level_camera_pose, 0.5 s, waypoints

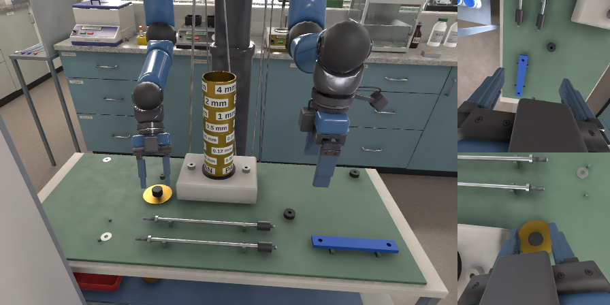R -178 488 585, 11 82 -56, -98 0 -20, 50. L 180 334 466, 0 100 0, 7 0 100, 94. Base. Camera 547, 1 56 83, 100 -2 0
R456622396511582444402500480050 L545583366500600500507500600094 B500500500

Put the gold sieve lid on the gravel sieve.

R456628396511582444402500480010
